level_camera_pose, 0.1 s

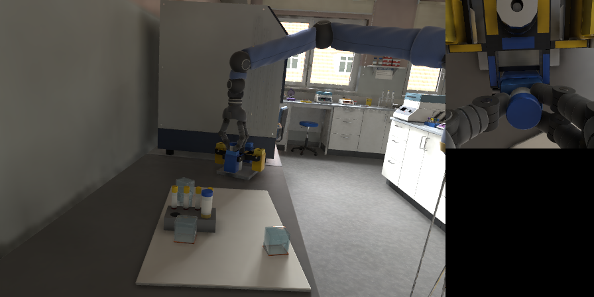R 64 310 1349, 1 100 0, 86 -1 -51, 18, tips 0 -20 176, 15 20 178, -15 20 177. Base. Camera 463, 2 24 97, 100 -7 0
R516577587501600500586499449018t500500500i500500500m500500500 B500500500

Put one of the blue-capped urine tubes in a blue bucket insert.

R516577587501600500586499449017t500499500i500501500m500501500
